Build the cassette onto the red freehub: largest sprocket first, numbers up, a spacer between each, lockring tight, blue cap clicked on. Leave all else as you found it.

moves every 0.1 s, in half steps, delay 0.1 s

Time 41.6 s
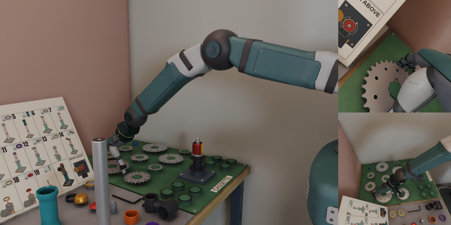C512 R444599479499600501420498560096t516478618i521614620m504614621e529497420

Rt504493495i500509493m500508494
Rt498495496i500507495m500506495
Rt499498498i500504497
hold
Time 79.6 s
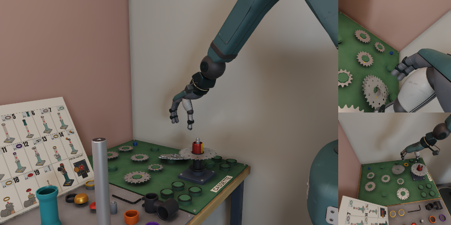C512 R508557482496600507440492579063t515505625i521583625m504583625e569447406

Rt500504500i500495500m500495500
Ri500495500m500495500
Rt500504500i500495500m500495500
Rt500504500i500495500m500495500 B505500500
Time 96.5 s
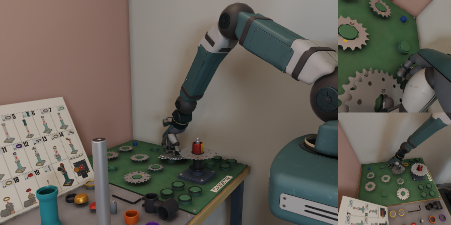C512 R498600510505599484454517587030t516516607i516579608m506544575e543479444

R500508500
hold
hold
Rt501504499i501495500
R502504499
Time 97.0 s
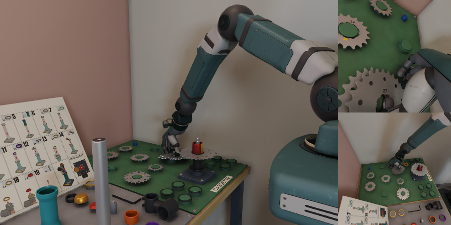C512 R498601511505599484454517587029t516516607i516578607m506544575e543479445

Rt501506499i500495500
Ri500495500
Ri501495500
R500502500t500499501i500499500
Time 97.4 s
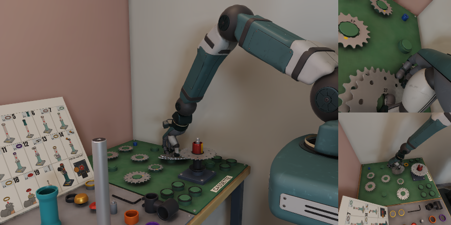C512 R498601510505599484454517587022t516521606i517572608m506544575e543479445

Rt500499500i500499499m500500499
Rt500501500i500498499m500500497
hold
Rt501503500i501496500m500500497
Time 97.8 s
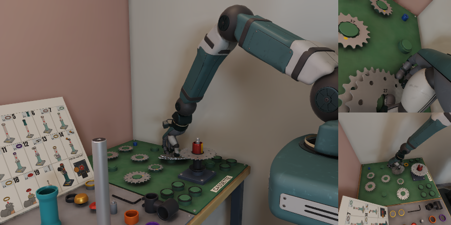C512 R498601510505599484454517587022t516521606i517571607m506544572e543479445

Rm500500497
Rt500503499m500500497
Ri500496499m500500497
R500500500502500500500m500500497
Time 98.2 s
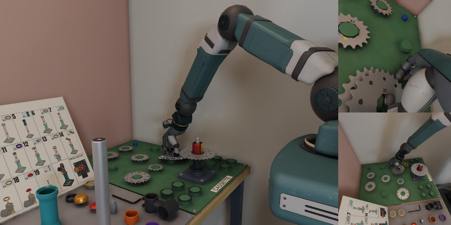C512 R498601510505599484454517587020t516522606i517571608m506544569e543479445

R500494500503500503500t500502500m500500497
R500488500507500504500
R502484500509500506500
R502482500511500507500t501503499i501495498
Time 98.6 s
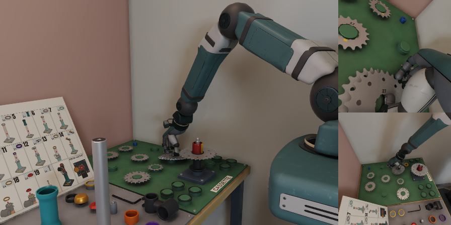C512 R498598511502599489454510588020t517522607i517570608m506544566e544477443

R500484500511500507500
R500484500511500507500
R500484500511500507500
R500488498507500504500
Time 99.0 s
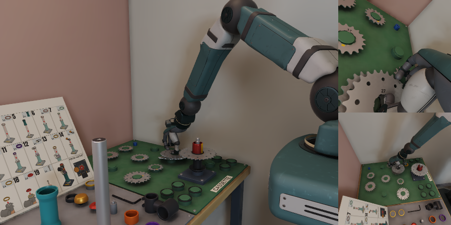C512 R498596511497600496453502588020t517522607i517570607m506544566e545474442

hold
R500498500
R500498500500500500500
hold
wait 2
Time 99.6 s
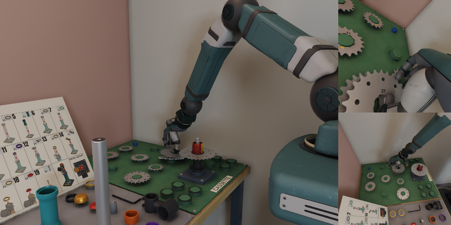C512 R498595511497600498453500588020t517522607i517570607m506544566e545473441

R497494503
R494488507
R489488512t499504498i501496499
R484492517500498500500
R480496524
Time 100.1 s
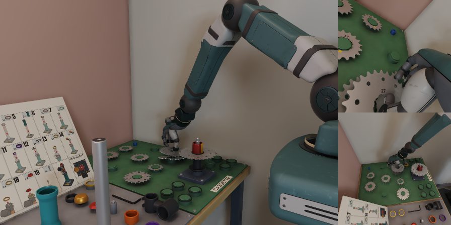C512 R496593513497600498453500588020t517522607i517570607m506544566e545474442

R479500530500498498500
R476500531500496498500
R476500531
R477500529502498500500
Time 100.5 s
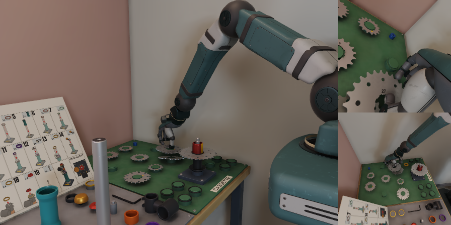C512 R492593519498600498451501587020t517522607i517570608m506544566e543479444

R477498529502498500500
R477500529500496498500
R476500531
R476500531502498499500
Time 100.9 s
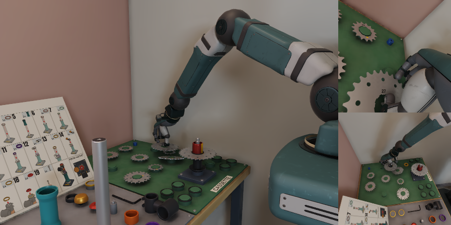C512 R487593525499600498449501586020t517522607i517570608m506544566e541484446

R477500529502498500500
R477498529502498499500
R476500531500498498500
R476500531500498498500
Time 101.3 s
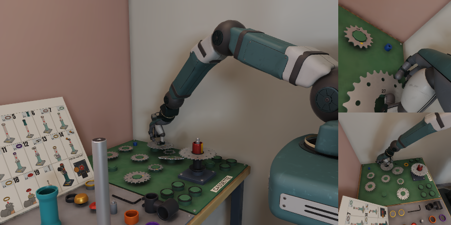C512 R482593532499600499448500585020t517522607i517570608m506544566e539492449

R477502528502498500500
R482504523502498500500
R488508516
R493510513
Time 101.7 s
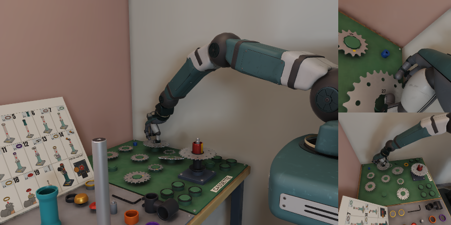C512 R478594538500600500447500585020t517522607i517570608m506544566e537499450

R494510509
R497504505
hold
R500500500
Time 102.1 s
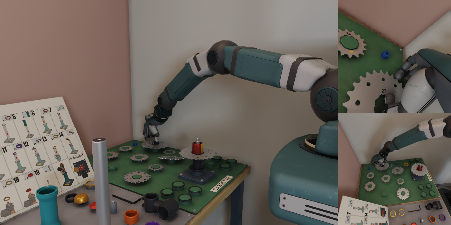C512 R477596539500600500447500585020t517522607i517570608m506544566e537502451

hold
hold
hold
R500502500
R500506500
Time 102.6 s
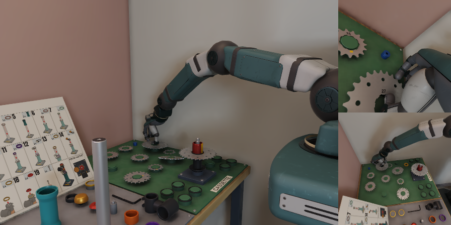C512 R477596539500600500447500585020t517522607i517570608m506544566e537502451

R500510498
R500508498
hold
R500500500
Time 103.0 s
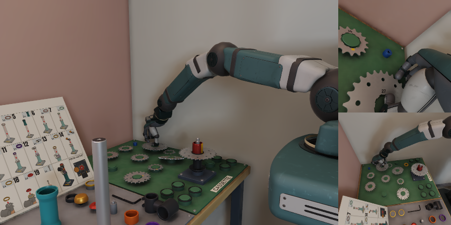C512 R477598539500600500447500585020t517522607i517570608m506544566e537503451

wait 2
R500500500t500502499i500498500
Rt500501500i500499500
Rt500498500i500502500
Rt499495501i500504500
Rt499493501i499509500m500500502
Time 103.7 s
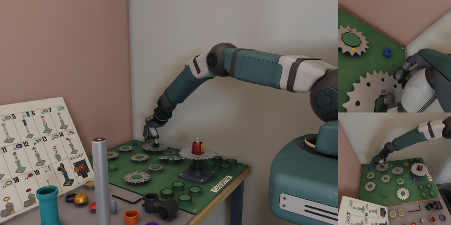C512 R477598539500600500447500585023t517520607i517572608m506544566e537504451

Rt499493501i499507500m500500505
Rt499494500m500500506
Ri499501500m500500505
Rt498498500m500500503
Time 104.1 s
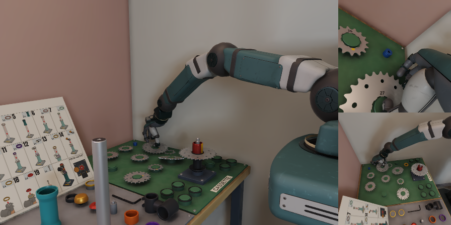C512 R477598539500600500447500585033t515513608i516579608m506544572e537503451

Rt500499500m500500502
hold
Rt500501500m500500501
Rt501501500
R500494500
R500478500t501501500
R500464500t500502499
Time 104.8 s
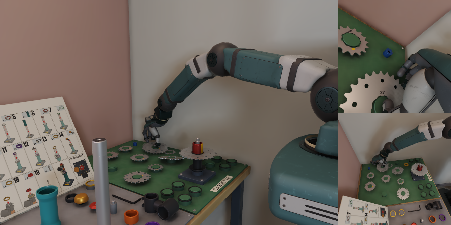C512 R477597539500600500447500585033t515513608i516579608m506543574e537502451

R500460500t500502499
R500464500
R500468500
R500476500
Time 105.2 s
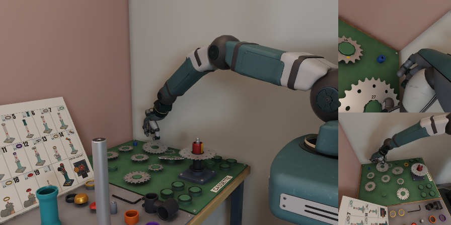C512 R477589539500600500447500585031t516516607i516579608m506543574e538497450

R500488500
hold
hold
Rt500499501i500502501m500500501
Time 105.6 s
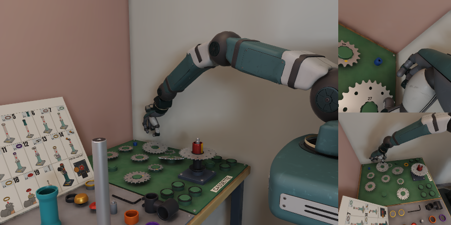C512 R477587539500600500447500585031t516516607i516579608m506543574e538496450

Rt501490509i500514505m499504513
Rt502475512i502532505m498527534
Rt501461506i504542500m498565538
Rt499459492i505535494m499578520
Rt497472488m500557501
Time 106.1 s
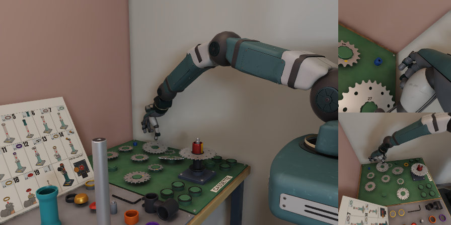C512 R477587539500600500447500585096t517485619i518617613m504584615e538496450

Rt498486490i502508496m500527493
Rm500511495
Rt501498497m500506497
R504496493502500500500t500507507i500489510m500491509
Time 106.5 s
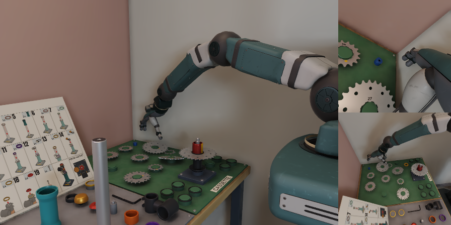C512 R477587539500600500447500585096t515464607i521629607m504628609e538496450

R513492478505500503500t500512510i500488510
R521490464507500506500i500486510m500488509
R525494454509500506500t500509505i500485509m500487508
R522500458509500506500i500487508m500487507
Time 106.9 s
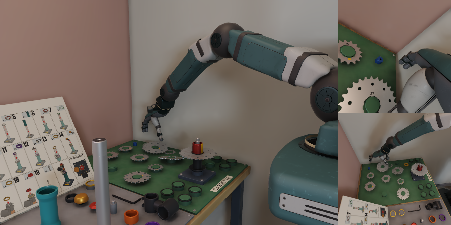C512 R480585533496600505447494584096t515476617i521614619m504615620e540485446

R518502467505500503500t500504502i500489506m500488505
R511500480501500502500t500504502m500495502
R504500491t500505503m500497501
R500500498500500500500t500508504
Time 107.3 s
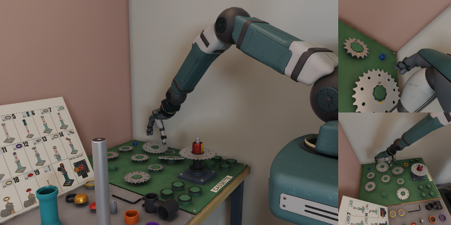C512 R483585528494600508447490584096t515481619i521604625m504605625e541480444

Rt500506503
hold
Rt500504502
R500502500i500497501m500499500
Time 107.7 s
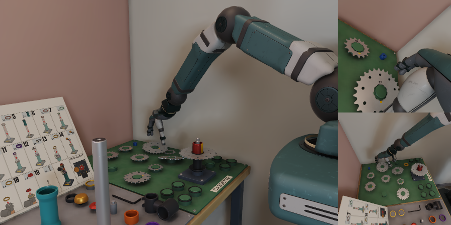C512 R483585528494600508447490584096t515488623i521603625m504604626e541480444

R500508500i501500500m500500499
R500512500
R500512500i500501500
R500512500
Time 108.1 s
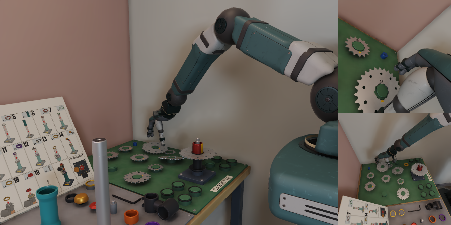C512 R483587528494600508447490584096t515491624i521602626m504603625e541482444

R500514500m500500501
R500514500
R500512500
R500512500
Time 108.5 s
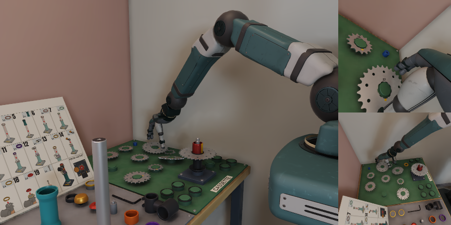C512 R483590528494600508447491584096t515491624i521603625m504604626e540483445

R500512500
R500512500
R500512500
R500512500
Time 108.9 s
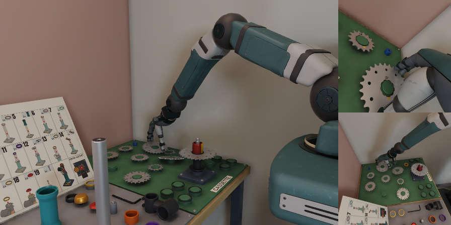C512 R483593528494600508447490584096t515491624i521603625m504604626e540485446

R500508502
R499504504
R499502504
R497500503
